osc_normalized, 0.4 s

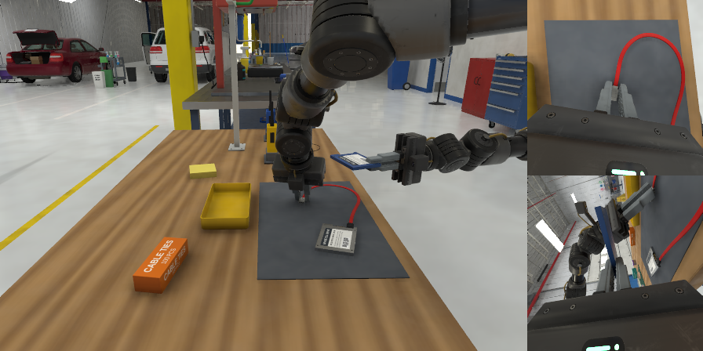R 536 96 110, 44 90 0, 0 0 -100, 6. L 674 166 16, 25 -47 -85, -88 -47 0, 13. Camera 169 800 362, 67 -66 -34, -71 -71 -1

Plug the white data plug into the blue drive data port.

[0.000, 0.001, 0.000, 0.000, 0.000, 0.000, 0.99, 0.037, -0.200, 0.417, -0.002, -0.003, 0.230, 1.00]
